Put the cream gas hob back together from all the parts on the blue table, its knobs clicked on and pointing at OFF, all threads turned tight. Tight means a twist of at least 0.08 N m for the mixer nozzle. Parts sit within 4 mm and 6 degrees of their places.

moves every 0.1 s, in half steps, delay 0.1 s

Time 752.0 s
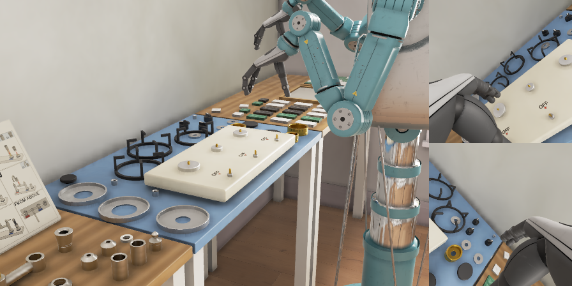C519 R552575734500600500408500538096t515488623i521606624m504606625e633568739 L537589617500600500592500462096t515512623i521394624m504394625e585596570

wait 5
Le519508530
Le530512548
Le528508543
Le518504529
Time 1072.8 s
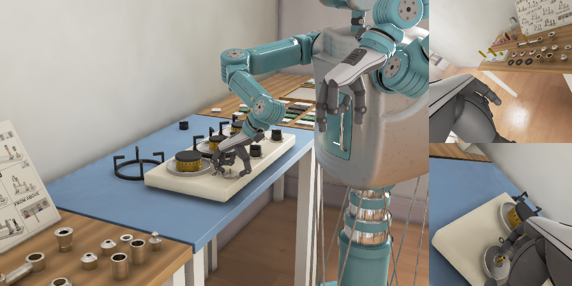C519 R509644596499600499408499540033t514511614i517573611m506544572e515578654 L558572483500600500588500548048t515497624i515410626m506457574e646515518

Ri497520507
Rt500499500i498520505m500500501
Rt501500500i500506501
Ri500503500
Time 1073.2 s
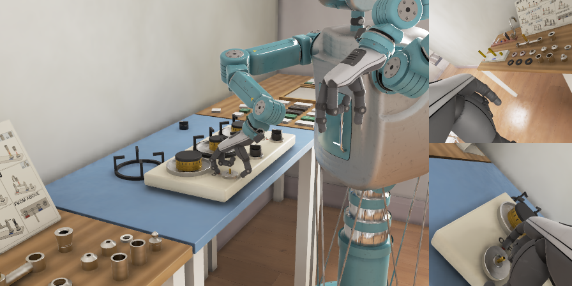C519 R509644596499600499408499540041t514510615i514588617m506544574e515578654 L557572484501600500588500548048t515497624i515410626m506457574e646515518

R499506502i501501500
R499504502i501500500
R499496502
R500488503i500499500
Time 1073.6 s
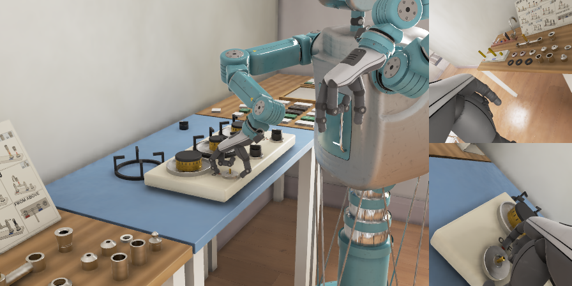C519 R509644596499600500408499540040t515510615i515587616m506544574e515578654 L557572484500600500588500548048t515497624i515410626m506457574e646515518

R496474517500498497500i500498500
R490464536501496498500i500497499e484470539
R483456562500492500500i500497499e478460568
R477450584500488500500e478442592
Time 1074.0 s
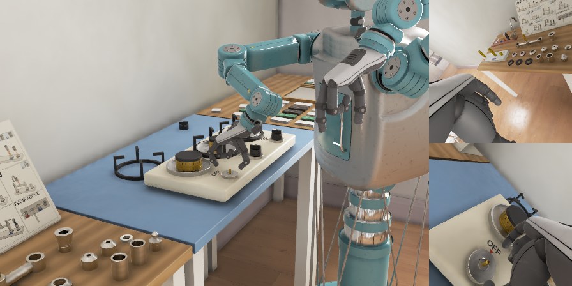C519 R507639601500600500407500538039t515510615i515585616m506544574e513574658 L557572483500600500588500548048t515497624i515410626m506457574e646515518

R470448604500486500500e484430616
R467452617500484500500e496436632
R467460626501484498500e510454647
R466466627501484498500e528470654
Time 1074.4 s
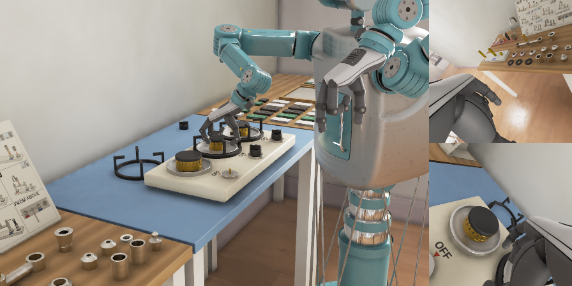C519 R500627627500600499403500526039t515510615i515584615m506544574e510560690 L557572483500600500588500548048t515497624i515410626m506457574e646515518

R465480629501484498500e545494659
R464492630501484498500
R464502633500482500500
R464502633500482500500
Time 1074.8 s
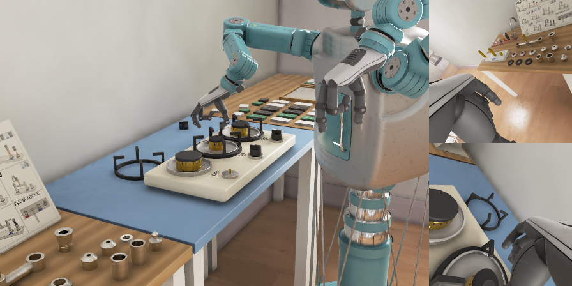C519 R493625654501600499401501513039t515510615i515584615m506544574e523560723 L557572483500600500588500548048t515497624i515410626m506457574e647515518

R464508633502484501500
R464514633502484501500
R464524633500482500500
R464530633500482500500
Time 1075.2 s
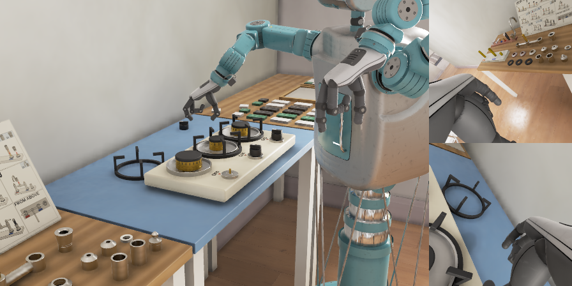C519 R485628682501600499400501501039t515510615i515584615m506544574e546566745 L557572483500600500588500548048t515497624i515410626m506457574e647515518

R464532630502482501500
R465532629502484501500
R465532629502484501500
R465532629500482500500
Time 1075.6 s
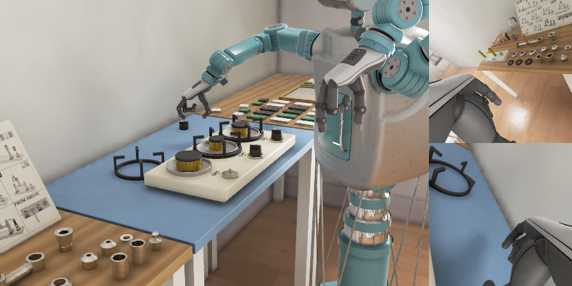C519 R479634706501600500400501490039t515510615i515584615m506544574e559569751 L557572483500600500588500548048t515497624i515410626m506457574e647515518

R465532629500482500500
R465532626502482501500
R468530616502484501500
R472526603502486501500
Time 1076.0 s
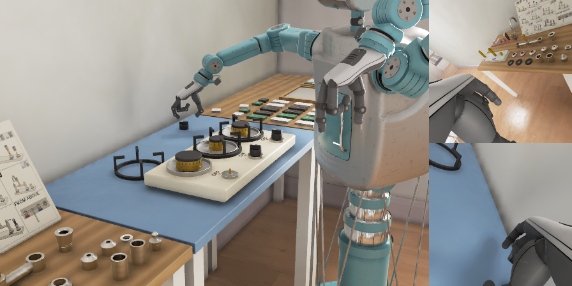C519 R472640732501600499402501478039t515510615i515584615m506544574e562570752 L557572484500600500588500548048t515497624i515410626m506457574e646515518

R477518578502488501500
R485512556502492501500
R492508530
hold
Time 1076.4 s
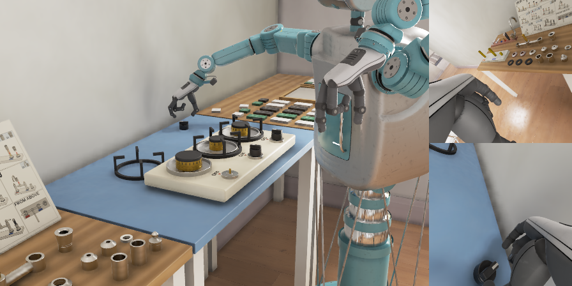C519 R467644748500600499404500471039t515510615i515584615m506544574e556570749 L557572484500600500588500548048t515497624i515410626m506457574e646515518

R499500502
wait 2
Ri500501501
Rt501496504i500505505
Rt501489508i499513509
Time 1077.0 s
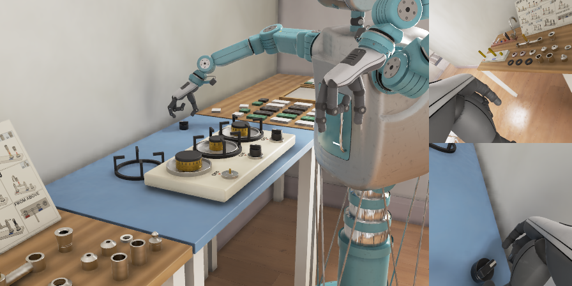C519 R467644748500600500404500471039t515510615i515585616m506544574e556570749 L557572483501600500588500548048t515497624i515410626m506457574e646515518

Rt500482508i500518507
Rt497483504i501514503
Rt501489501i501507500
Rt501495500
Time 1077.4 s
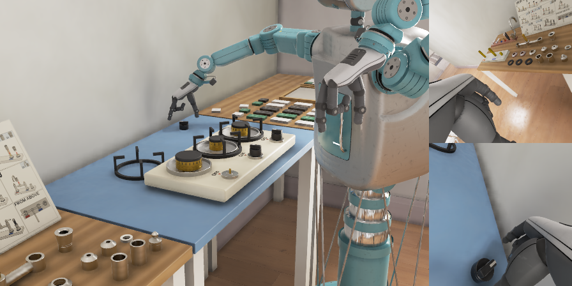C519 R467644748500600500404500471069t514490623i515605624m506544574e556570749 L557572483501600500588500548048t515497624i515410626m506457574e646515518

hold
hold
R500500500500498500500t499506502i500496502
Rt500512502i500490501
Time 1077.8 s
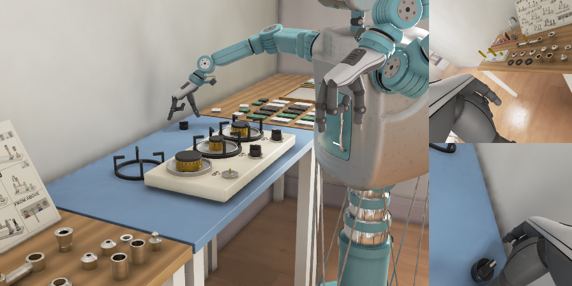C519 R467644748500600500404500471070t516489623i515604624m506544574e556570749 L557572483501600500588500548048t515497624i515410626m506457574e646515518

Rt500514501i500489501
R500502500t500510500i500488500
Rt500509499i500488500
Rt500511500i500488500
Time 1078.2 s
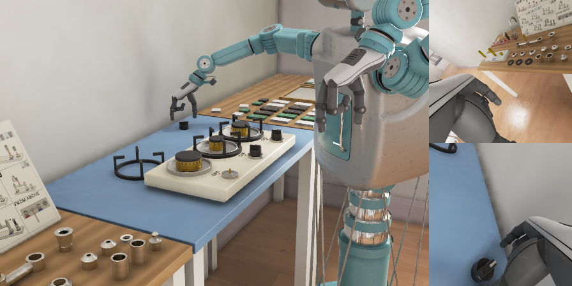C519 R467644748500600500405500470049t516503625i515590625m506544574e555570749 L557572483501600500588500548048t515497624i515410626m506457574e646515518

R500502500500498500500t500512500i500494500
Rt500504500i500496500m500500499
R502504501t500499500m500499500
R500506500t500502500i500497500m500499500
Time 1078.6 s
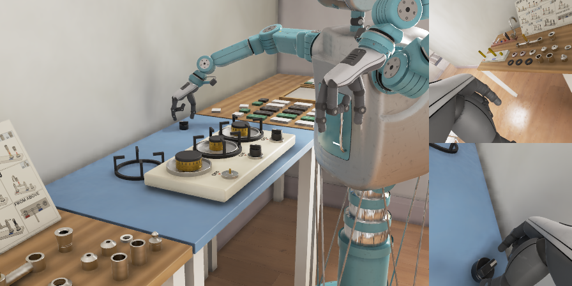C519 R467645748500600500405500469034t516513625i515581625m506544574e555570749 L557572483501600500588500548048t515497624i515410626m506457574e646515518

R500508500m500500501
R500508500t500499500i500499500
R500512500t500504499i500494499m500501499
R500518500t500502500i500499500m500500499
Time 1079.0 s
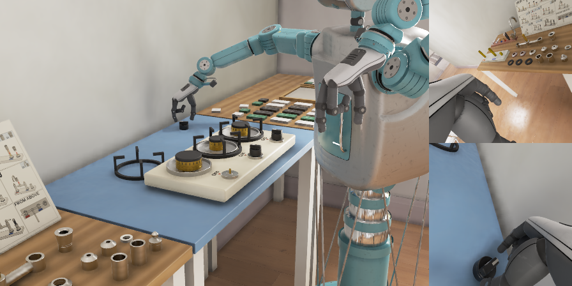C519 R467646748500600500405500469033t515513625i515578625m506543575e555571749 L557572483501600500588500548048t515497624i515410626m506457574e646515518

R500524500t500505500i500496500
R502524501t499500500i500502500m500500501
R501522498i500502500
R500516500
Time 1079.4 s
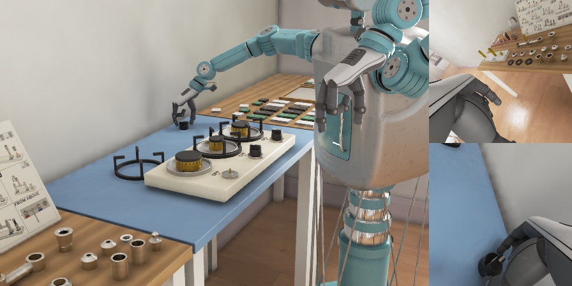C519 R468651748500600500405500469028t515517624i515576625m506544574e553572748 L557572483501600500588500548048t515497624i515410626m506457574e646515518

Rt500499500
R500502500
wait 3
Rt500505500i500495500
hold
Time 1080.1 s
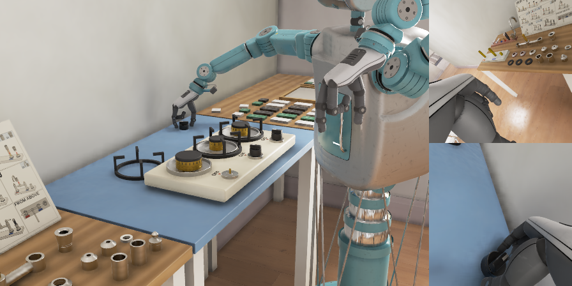C519 R467652748500600500405500469030t515516624i515577625m506544575e552572748 L557572483501600500588500548048t515497624i515410626m506457574e646515518

Rt500505500i500495500
Rt500504500i500495500
Rt500504500
Rt500504500i500498500
Ri500496499m500500499
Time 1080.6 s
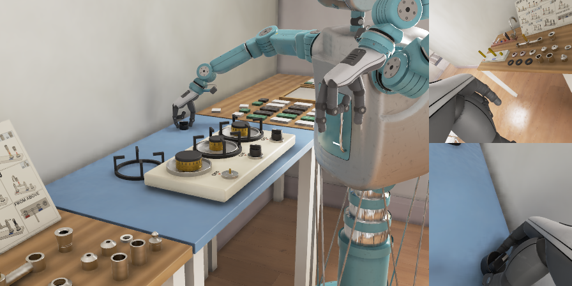C519 R467652748500600500405500469021t515522625i515571626m506544575e552572748 L557572483501600500588500548048t515497624i515410626m506457574e646515518

Rt501508498i501491498m500500497
Rt501512497i501487497
Rm500500497
R500498500t501513497i502487497m500500497
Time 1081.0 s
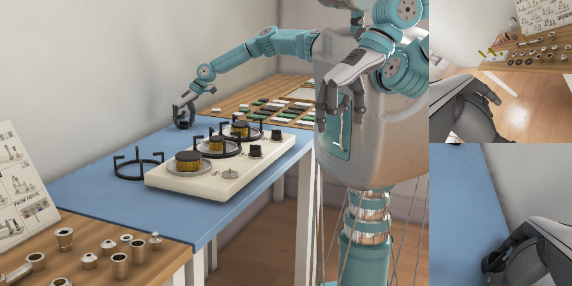C519 R467652748500600500405500469019t515523624i515570625m506544572e552572748 L557572483501600500588500548048t515497624i515410626m506457574e646515518

R500492500i502487497m500500497
R502488491m500500497
R507484474500502500500
R514480451500504500500m500500497
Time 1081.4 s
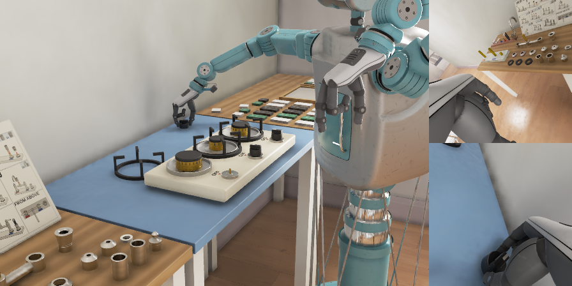C519 R468651747500600500405500470018t515524624i516570625m506544568e553572748 L557572484501600500588500548048t515497624i515410626m506457574e646515518

R519472429500506500500
R525464410500506500500m500500497
R527458396500508500500
R529454387500510500500m500501498
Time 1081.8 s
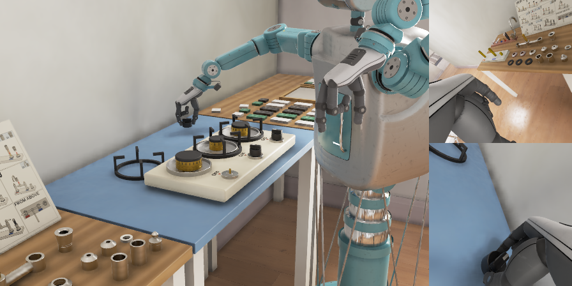C519 R473643728500600500403500474018t515524624i516570625m506544565e561570752 L557572484501600500588500548048t515497624i515410626m506457574e646515518

R530454383500510500500
R532454382498510499500
R532454382498510499500
R532454382498510499500
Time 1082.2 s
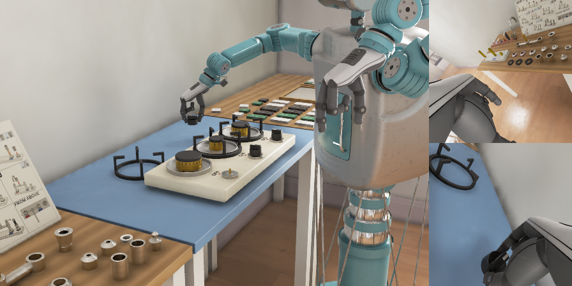C519 R479635706500600500402500480019t515524624i516570625m506545564e561569752 L557572483501600500588500548048t515497624i515410626m506457574e646515518

R530454383500508500500
R532454384500508500500e434486472
R532454384498510499500
R530462383498510499500
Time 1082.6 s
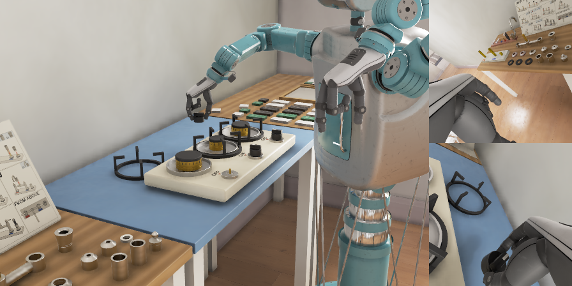C519 R486624679500600500401500488019t515524624i516570625m506545564e547566745 L557572484501600500587500548048t515497624i515410626m506457574e646515518

R533480380498510499500
R533492380500510500500
R533498377500510500500e399484396
R533500374498510499500e405484377
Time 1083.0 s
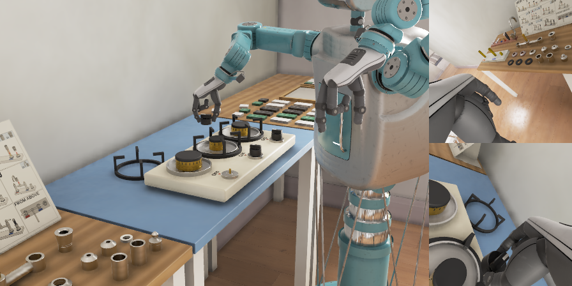C519 R492621657500600500400500494019t515524624i516570625m506545564e532565734 L557572484501600500587500548048t515497624i515410626m506457574e646515518

R534500373498510499500e417490367
R535506374500508500500e432500356
R534514376500508500500e449508352
R534526379500508500500e465518355
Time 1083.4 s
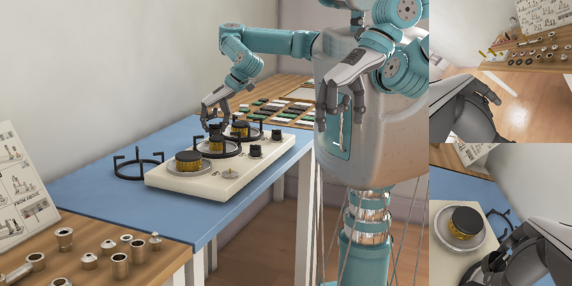C519 R500622628500600500400500502019t515524624i516570625m506545564e512563698 L557572484501600500587500548048t515497624i515410626m506457574e646515518

R533536380498508499500e480528358
R531538389498508499500e495532368
R528534405499508502500e505530388
R522528423499506502500e510524416
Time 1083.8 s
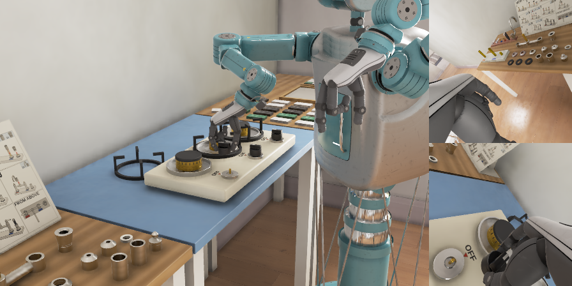C519 R506629607501600500400501508019t515524624i516570625m506545564e509568677 L557572483501600500587500548048t515497624i515410626m506457574e646515518

R517522444e511518438
R510514464500502500500
hold
hold
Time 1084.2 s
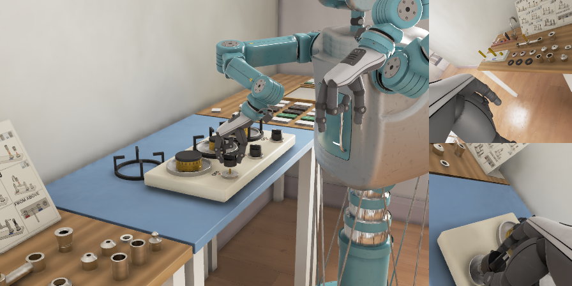C519 R509633596500600501401500510019t515524624i516570625m506545564e512571662 L557572483501600500587500548048t515497624i515410626m506457574e646515518

hold
hold
R498512499499504502500
R497524497499508502500
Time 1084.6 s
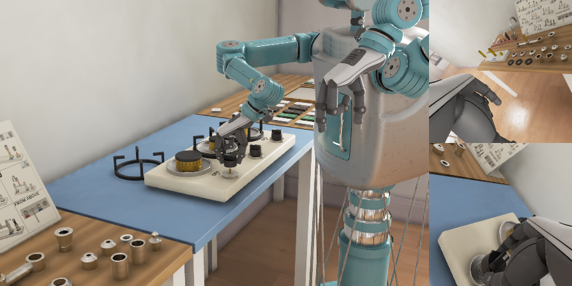C519 R509633596500600500401500511019t515524624i516570625m506545564e512572662 L557572483501600500588500548048t515497624i515410626m506457574e646515518

R498524499499508502500
R499518502
R500514500
R500512500
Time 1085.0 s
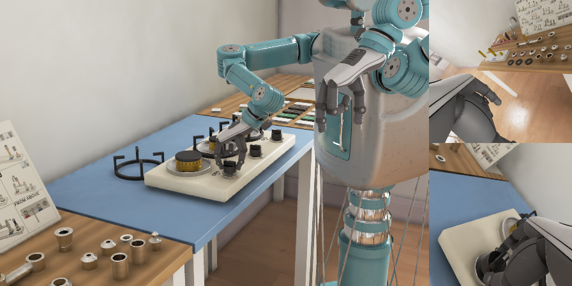C519 R508638596499600500401500515019t515524624i516570625m506545564e512575661 L557572483501600500588500548048t515497624i515410626m506457574e646515518

hold
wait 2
Rt500506499i500493499
Rt499500500i500499500
Rt500499500i500501500
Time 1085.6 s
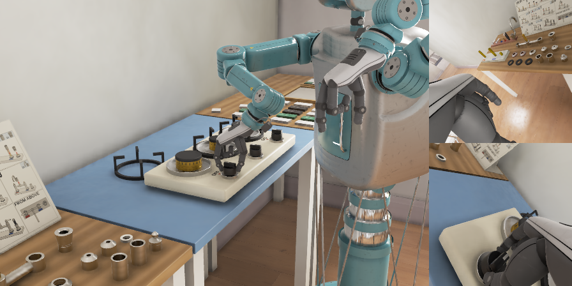C519 R508639596499600499401499515020t515523624i515570625m506545564e512576661 L557572483500600500588500548048t515497624i515410626m506457574e646515518

Rt500499500i500502500
Rt500498500i500502500
Rt500498500i500503500
Rt500495500i500505500m500499504
Rm500500506
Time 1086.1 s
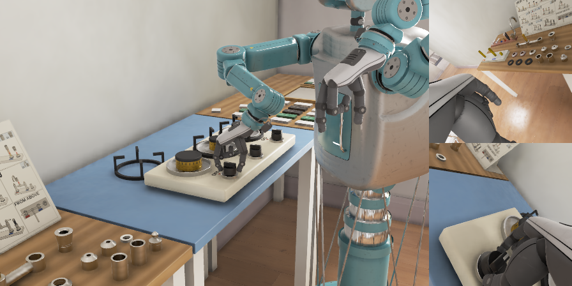C519 R509639596499600499401499515024t515520624i515574625m506545564e512576661 L557572483501600500588500548048t515497624i515410626m506457574e646515518

Ri500503500m500500506
Rm500500506
Rt500499500m500499505
R500498500
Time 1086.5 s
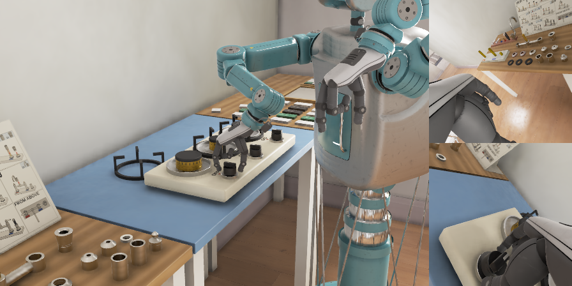C519 R509639596499600499401499515029t515517624i515578625m506544572e512576661 L557572483501600500588500548048t515497624i515410626m506457574e646515518

R500492500
R500482500
R500472500
R500464500
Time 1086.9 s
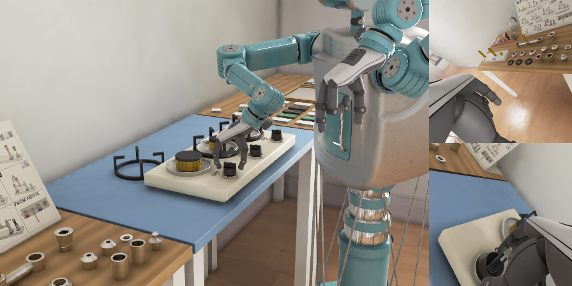C519 R509636596499600499401500515029t515516624i515578625m506543574e512575661 L557572483501600500588500548048t515497624i515410626m506457574e646515518

R500468500
hold
hold
hold
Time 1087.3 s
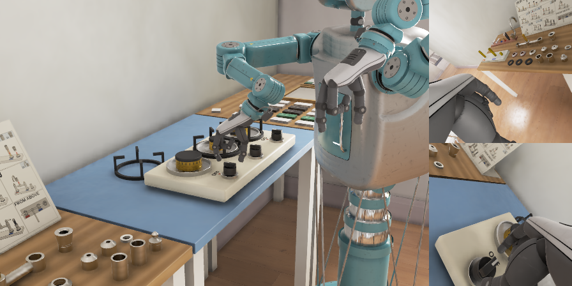C519 R509631596499600499401499515029t515516624i515578625m506543574e512572661 L557572483501600500588500548048t515497624i515410626m506457574e646515518

R517498499501500498500t501502500i500498500e502492491
R535496496t501507500i501494500m500500499e503492484
R539496494t500502500i500498500m500500501e503492484
R530502497t500499500i500501500m500500501e503492484
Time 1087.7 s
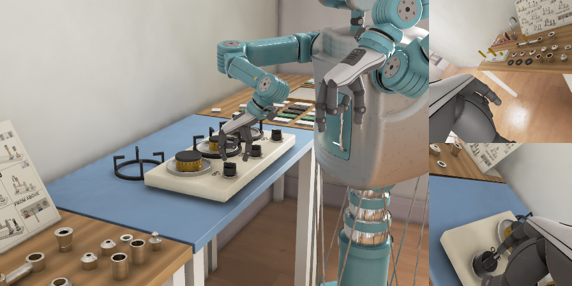C519 R514631595500600500401500515024t515520624i516574625m506543574e512571659 L557572483501600500588500548048t515497624i515410626m506457574e646515518

R515508498e503488487
R507512498e502492491
R500518500e502500494
R502526501
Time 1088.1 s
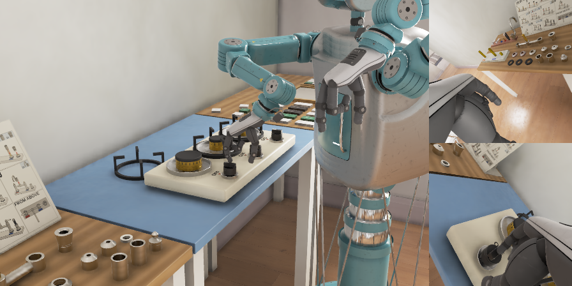C519 R516632595499600500401499515027t515517624i515576625m506543575e513569656 L557572484500600500588500548048t515497624i515410626m506457574e646515518

R502534501
R502538501
R503538503i500503501
R503534503i500504502
